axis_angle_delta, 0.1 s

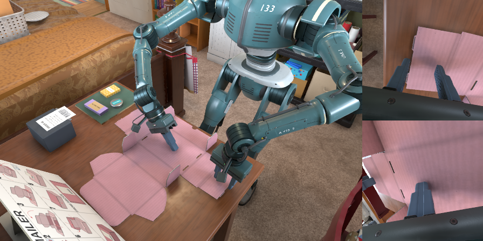R 523 13 16, -2 61 -79, 0 -79 -61, 0. L 520 226 24, 0 -10 -99, 0 -99 10, 44. Base. Camera 969 448 724, -54 -49 -68, -67 74 0

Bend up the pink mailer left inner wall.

right position: 0.0 0.1 -1.1; rotation: -0.97 0.19 -0.13 0.5; gripper: 0.0
left position: 0.1 -0.2 -1.1; rotation: -0.62 0.78 -0.06 0.2
base: 0.0 0.0 0.0
